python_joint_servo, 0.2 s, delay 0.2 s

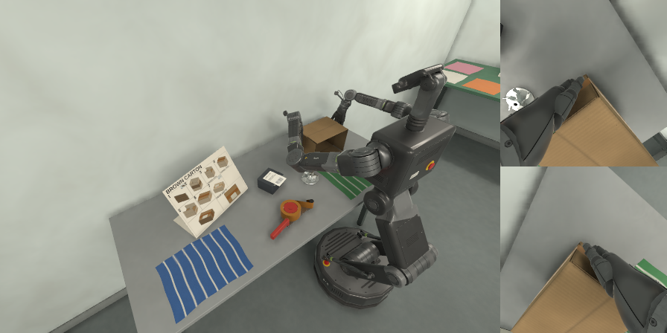R joints 65 37 -58 70 88 -81 113, 575 -172 966, 4 89 -45, 8 -45 -89, 30, tips 56 104 74, 27 143 97, 5 153 102, -18 145 98, -40 123 85. L joints 61 18 -50 70 70 -85 126, 574 19 963, 4 -89 -46, -8 -46 89, 28, tips 55 -104 75, 27 -143 97, 4 -150 106, -18 -144 98, -40 -123 85. Torso joints 348. Base. Camera -389 914 1876, 67 -33 -67, -50 -86 -8
right.servo_j([1.131, 0.654, -1.018, 1.214, 1.529, -1.412, 1.977])
right.gripper.move(0.030)
right.move_thumb(0.056, 0.104, 0.074)
right.move_index(0.027, 0.143, 0.097)
right.move_middle(0.005, 0.153, 0.102)
right.move_ring(-0.018, 0.145, 0.098)
right.move_little(-0.040, 0.123, 0.085)
left.servo_j([1.060, 0.311, -0.873, 1.213, 1.216, -1.480, 2.208])
left.gripper.move(0.028)
left.move_thumb(0.055, -0.104, 0.075)
left.move_index(0.027, -0.143, 0.097)
left.move_middle(0.004, -0.150, 0.106)
left.move_ring(-0.018, -0.144, 0.098)
left.move_little(-0.040, -0.123, 0.085)
torso.move(0.348)
base.move(0.000, 0.000, 0.000)

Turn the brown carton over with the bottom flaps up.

right.servo_j([0.967, 0.838, -0.982, 1.579, 1.368, -1.109, 2.043])
left.servo_j([0.902, 0.455, -0.887, 1.585, 0.999, -1.270, 2.298])
left.move_middle(0.004, -0.153, 0.102)
